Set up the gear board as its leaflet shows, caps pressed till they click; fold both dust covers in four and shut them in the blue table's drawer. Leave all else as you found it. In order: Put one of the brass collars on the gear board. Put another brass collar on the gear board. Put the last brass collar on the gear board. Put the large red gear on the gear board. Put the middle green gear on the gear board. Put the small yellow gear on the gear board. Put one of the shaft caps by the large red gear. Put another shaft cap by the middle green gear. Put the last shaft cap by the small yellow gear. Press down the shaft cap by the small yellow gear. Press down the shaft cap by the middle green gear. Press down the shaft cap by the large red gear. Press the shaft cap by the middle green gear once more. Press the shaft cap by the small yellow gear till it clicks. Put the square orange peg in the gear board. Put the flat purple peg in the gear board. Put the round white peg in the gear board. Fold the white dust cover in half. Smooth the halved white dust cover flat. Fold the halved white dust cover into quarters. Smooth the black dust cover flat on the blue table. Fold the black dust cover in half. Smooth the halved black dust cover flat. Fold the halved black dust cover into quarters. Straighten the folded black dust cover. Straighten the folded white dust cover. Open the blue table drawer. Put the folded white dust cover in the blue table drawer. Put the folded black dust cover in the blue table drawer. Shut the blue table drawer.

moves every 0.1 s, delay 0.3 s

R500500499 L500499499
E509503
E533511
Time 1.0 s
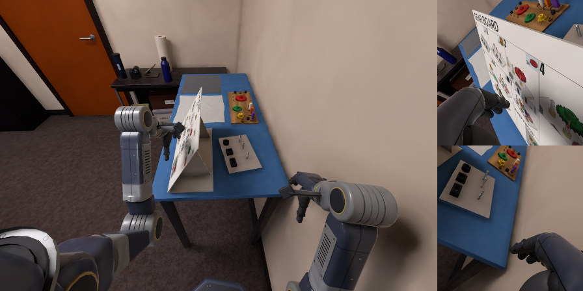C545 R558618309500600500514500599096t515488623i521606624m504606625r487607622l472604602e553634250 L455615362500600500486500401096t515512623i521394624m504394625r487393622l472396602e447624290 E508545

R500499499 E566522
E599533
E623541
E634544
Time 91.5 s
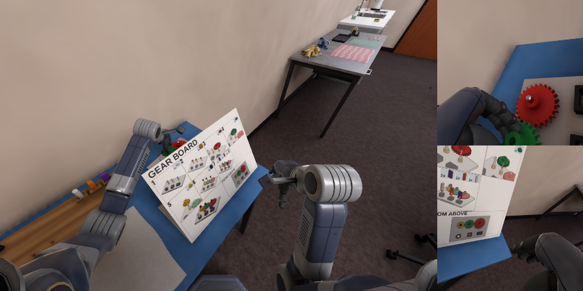C546 R545617317500600500500500600096t515488623i521606624m504606625r487607622l472604602e549634258 L441641380501600499517499402017t515472625i524441626m506439626r490457556l478458551e424618284 E500546

L500502499
L500502499t501483495i498508497
hold
hold
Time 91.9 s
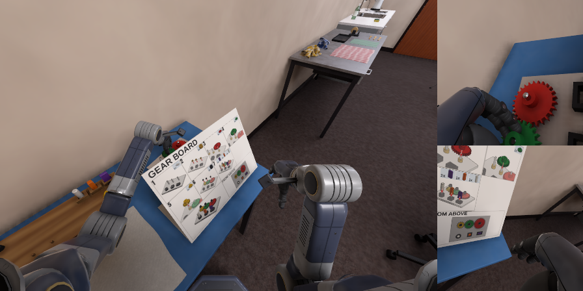C546 R545617317500600500500500600096t515488623i521606624m504606625r487607622l472604602e549634258 L441643380500600500517499402017t515472625i524441626m506439626r490457556l478458551e425618283 E500546

hold
Lt501484496i499507498
L501500499
L501502499
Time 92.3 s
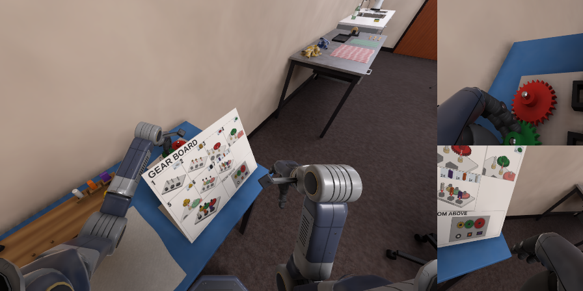C546 R545617317500600500500500600096t515488623i521606624m504606625r487607622l472604602e549634258 L441644380500600499517499402017t515472624i523441626m506439626r490457556l478458551e425619283 E500546

L500504499
L500504499
L500504499
hold
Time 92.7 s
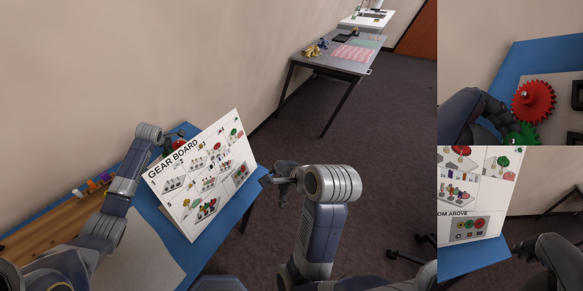C546 R545617317500600500500500600096t515488623i521606624m504606625r487607622l472604602e549634258 L441645380501600499517499402017t515472625i524441626m506439626r490457556l478458551e425619283 E500546

L501501499
hold
hold
hold
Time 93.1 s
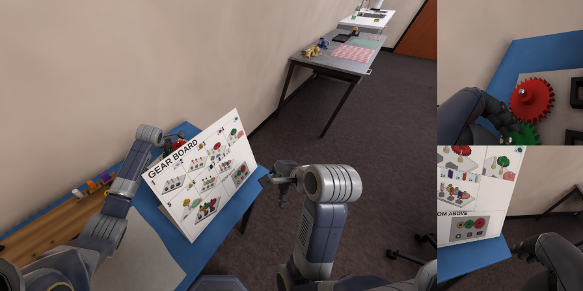C546 R545617317500600500500500600096t515488623i521606624m504606625r487607622l472604602e549634258 L441647380500600499517499402017t515472625i524441626m506439626r490457556l478458551e425619282 E500546

Lt500492498i499504499m500504499
Lt501500500i500501500m500501500
Lt500501500i500499500m500499500
Lt500502500i500497500m500497500
Lt500503500i500496500m500496500
Lt500507499i500490499m500491499r500501502l500501501
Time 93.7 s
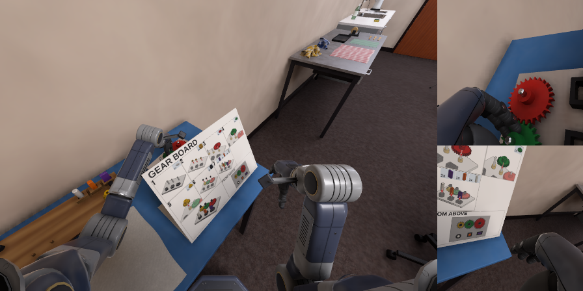C546 R545617317500600500500500600096t515488623i521606624m504606625r487607622l472604602e549634258 L441647380500600500517499402020t515474625i524440626m506438626r490457556l478458551e425619282 E500546

Lt500508499i500487499m500489499r500504503l501502505
Lt500504500r500501505l500501503
Li500495500r500501503l501502503
Li500499500r500499505l501502503
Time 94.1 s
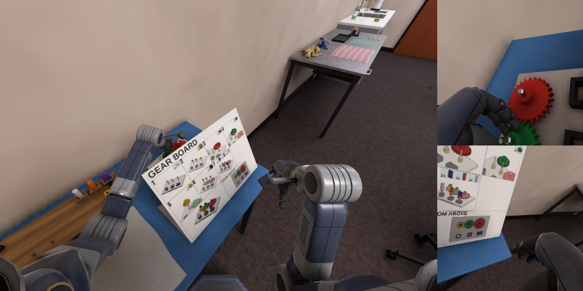C546 R545617317500600500500500600096t515488623i521606624m504606625r487607622l472604602e549634258 L441647380500600499517499402036t515480624i524430625m506429625r490459558l478459553e425619282 E500546

hold
Lr500499503
Lr500500502l500500502
hold
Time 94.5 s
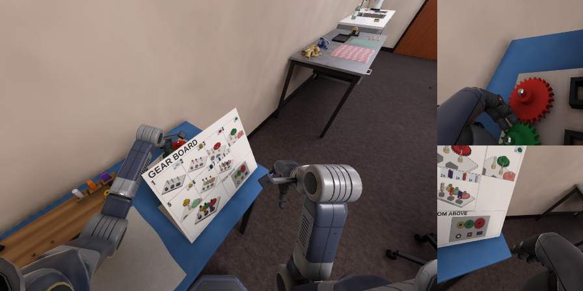C546 R545617317500600500500500600096t515488623i521606624m504606625r487607622l472604602e549634258 L441647380500600499517499402041t515481625i524425625m506425625r490459563l479462557e425619282 E500546

Lr500501501
L500496499r500501501l500499501
L500490499
L497482496
L493474490500501501500
L484474482500502501500
